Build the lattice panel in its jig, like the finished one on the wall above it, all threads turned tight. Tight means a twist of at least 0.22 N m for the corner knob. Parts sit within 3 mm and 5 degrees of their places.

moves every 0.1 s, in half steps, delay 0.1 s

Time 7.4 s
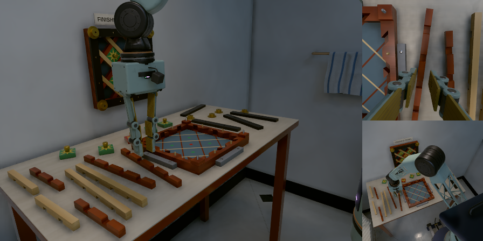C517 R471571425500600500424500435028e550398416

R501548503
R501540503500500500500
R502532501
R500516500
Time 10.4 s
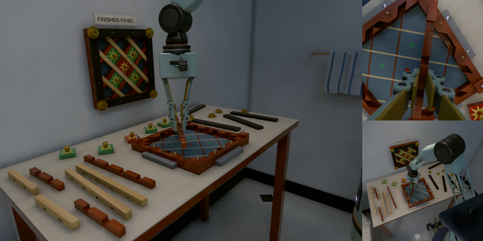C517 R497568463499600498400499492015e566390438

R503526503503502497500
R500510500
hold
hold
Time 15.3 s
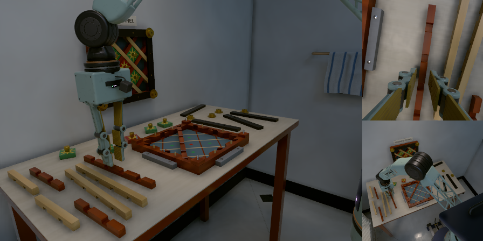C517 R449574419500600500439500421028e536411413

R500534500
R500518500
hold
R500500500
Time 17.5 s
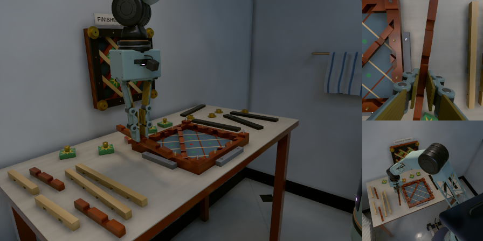C517 R467562432498600499422498438015e552396420

R590502563500532496500
R590500563502534496500
R590500563502534496500
R589500562502534496500
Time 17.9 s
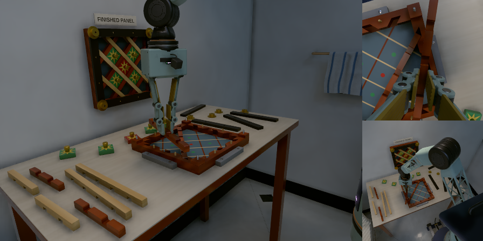C517 R485563445498600499409498458015e563389427

R590502565500532496500
R589504562501532494500
R583516560502532494500
R572530551503528497500
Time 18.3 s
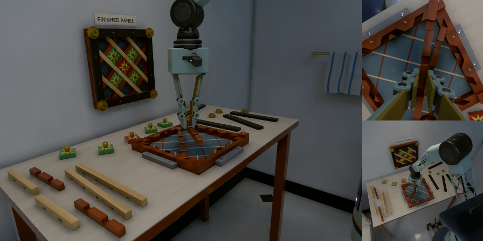C517 R506563460498600499401498484015e573384435

R549542534503518497500
R522544516
R505532504
hold
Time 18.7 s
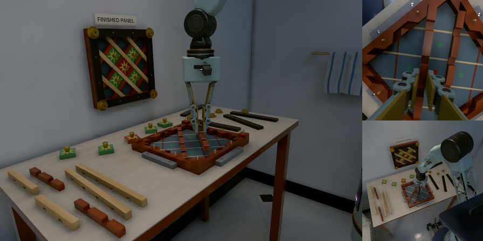C517 R515571466499600500400499495015e573386441

R498500499500500500500
hold
hold
R500506500
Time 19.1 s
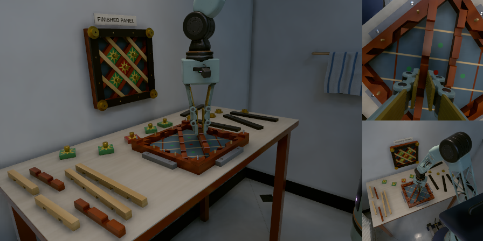C517 R515572466500600500400500495015e571387441

R500514500
R500518500
R500516500
R500520500
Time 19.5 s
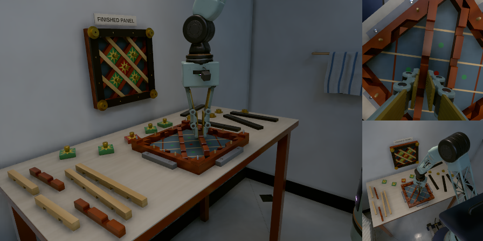C517 R515575466500600500400500495015e570388442

R500524500
R500522500
R500516500
R500510500
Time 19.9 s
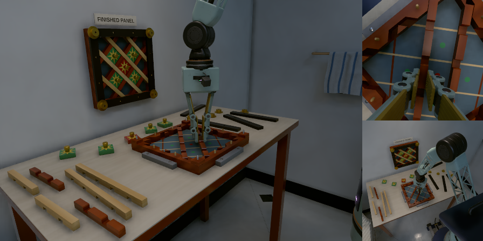C517 R515579466500600500400500495015e567390443

hold
hold
R500506500500500500510
hold
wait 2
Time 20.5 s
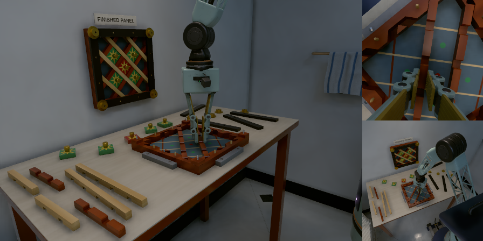C517 R515579466500600500400500495016e566391443

hold
hold
hold
hold
R500474500
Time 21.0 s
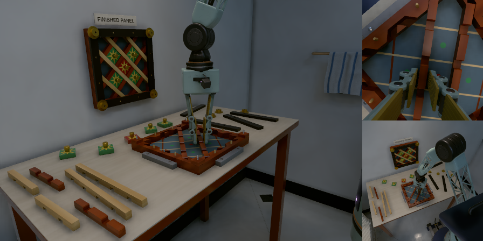C517 R515580466500600500400500495025e566391444

R499448497
R495422487500498500500
R481420472501494498503
R465440446501486498500
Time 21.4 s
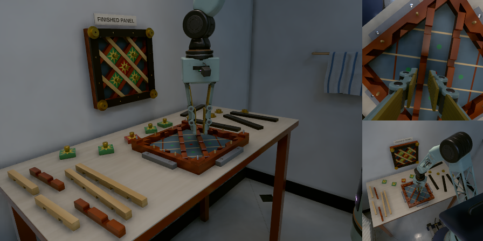C517 R514569464499600500400499494025e572386440

R450470424500480500500
R442494412498478499500
R441498409498478499500
R441502409498478499500
